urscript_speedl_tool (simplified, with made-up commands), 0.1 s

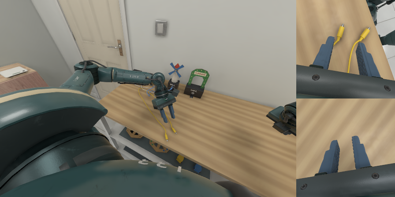R 572 380 225, 57 80 19, 31 1 -95, 24. L 109 419 310, 31 81 -49, -85 1 -52, 40. Base. Head 40 42. Camera 496, 0 67 74, 100 0 0

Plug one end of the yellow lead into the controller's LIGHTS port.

right: speedl(in_tool([0.000, 0.000, 0.000, 0.00, 0.00, 0.00]), a=5)
right: rq_move(200)
left: speedl(in_tool([0.055, 0.064, 0.067, -0.45, -0.01, 0.58]), a=5)
left: rq_move(163)
set_base([0.000, 0.000, 0.00])
set_head([0.00, 0.00])
